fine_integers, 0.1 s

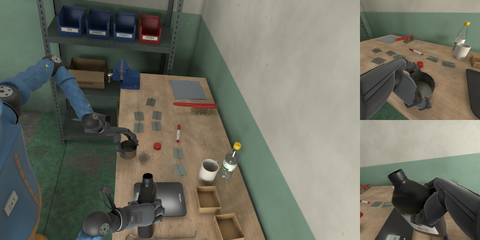R 534 -34 211, 24 69 -69, 97 -19 15, 50, tips 17 13 124, 27 80 125, 6 80 124, -15 79 121. L 473 346 79, 43 -43 -79, -70 -71 0, 73, tips 16 -2 124, 28 -90 125, 6 -93 125, -16 -87 121. Camera 441 -541 1028, 21 74 -64, 98 -13 17
53367,-3406,21077,-19373,-16913,-9671,5047,1656,1275,12352,2655,7982,12470,560,7961,12450,-1545,7897,12097,47259,34598,7898,25530,-10428,8713,7288,1640,-225,12387,2752,-9016,12476,560,-9310,12460,-1622,-8740,12081

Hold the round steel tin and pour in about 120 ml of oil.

54124,-3246,20565,-19961,-17959,-9423,3529,2173,5875,10856,2467,5301,11879,560,6498,12064,-1499,7238,12011,47762,32105,11055,24788,-11587,8475,5845,1776,-2629,12370,2655,-7641,12476,560,-8445,12446,-1628,-8402,12076
